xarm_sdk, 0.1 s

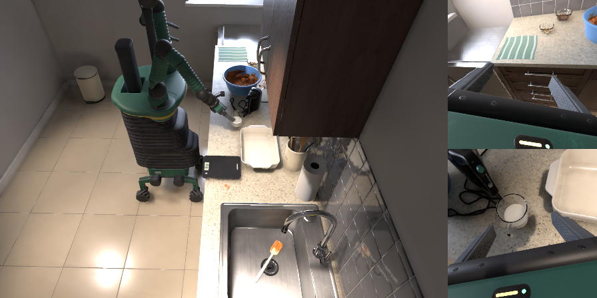R 493 -259 1040, 59 26 -77, 41 -91 0, 110. L 100 528 1171, 83 26 -49, 6 -92 -38, 110. Base. Camera 455 -1706 2264, 0 68 -73, 100 0 1
right.set_servo_cartesian([493.0, -258.6, 1040.3, 180.0, -39.9, 24.1])
right.set_gripper_position(846)
left.set_servo_cartesian([100.3, 528.0, 1170.7, -142.7, -51.7, -26.9])
left.set_gripper_position(850)
base.move(0.0, 0.0, 0.0)

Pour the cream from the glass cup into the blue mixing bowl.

right.set_servo_cartesian([493.2, -256.2, 1040.4, 179.9, -39.8, 24.3])
left.set_servo_cartesian([100.1, 529.3, 1170.0, -142.9, -51.7, -26.7])
